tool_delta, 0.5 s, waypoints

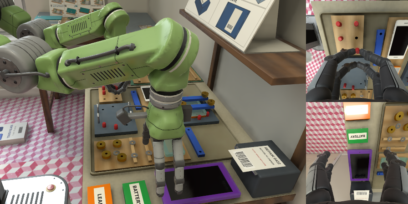R 36 392 403, 1 100 0, -21 0 98, 126, tips 18 -74 147, 18 74 147, -18 74 147, -18 -74 147. L -109 450 819, 1 100 0, 98 -1 17, 6, tips 18 12 145, 18 -10 145, -18 -5 143, -18 5 143. Base. Camera 512, 3 52 85, 100 -5 0

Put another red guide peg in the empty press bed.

R500500500500500500500 L366517488500500500494t500487494i500521490m500514493r500487493
